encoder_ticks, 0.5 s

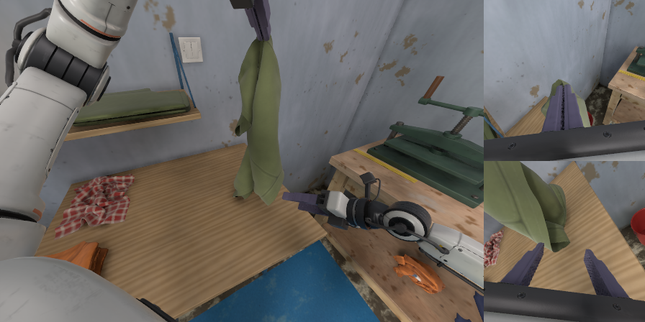R joints 64 38 -78 100 -98 33 -141, 527 30 959, 31 77 -55, 37 -63 -68, 76. L joints 115 35 -62 98 60 -103 56, 571 190 1394, 86 7 -50, 9 -100 0, 2. Torso joints 400. Base. Head 26 37. Camera 148 38 1383, 72 35 -61, 44 -90 0
2773,2486,1162,3188,935,2429,442,76,3351,2442,1340,3168,2730,881,2691,2,400,0,0,2048,2342,2472

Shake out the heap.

2739,2499,1194,3202,951,2401,623,71,3357,2441,1343,3168,2715,889,2690,4,400,0,0,2048,2342,2472
